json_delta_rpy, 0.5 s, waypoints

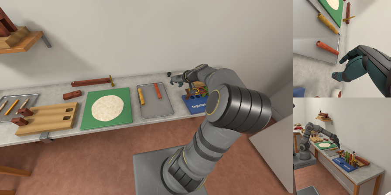R 497 -125 132, 34 -25 -91, 59 81 0, 18, tips 13 18 105, 13 61 106, 6 36 62. Base. Head -10 50. Camera 15 145 630, 63 -11 -77, -17 -99 0

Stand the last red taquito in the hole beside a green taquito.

{"arm": {"position": {"x": 9.7, "y": 71.4, "z": -43.8}, "rotation": {"roll": -5.3, "pitch": -7.6, "yaw": 34.1}, "grip": 0.23, "thumb": {"thumb_x": -0.1, "thumb_y": 0.1, "thumb_z": 0.0}, "index": {"index_x": -0.1, "index_y": -0.1, "index_z": 0.0}, "middle": {"middle_x": 0.0, "middle_y": -0.1, "middle_z": -0.3}}, "base": {"forward": -0.1, "left": 0.0, "turn_left": 0.0}, "head": {"pan": 0.1, "tilt": 0.0}}
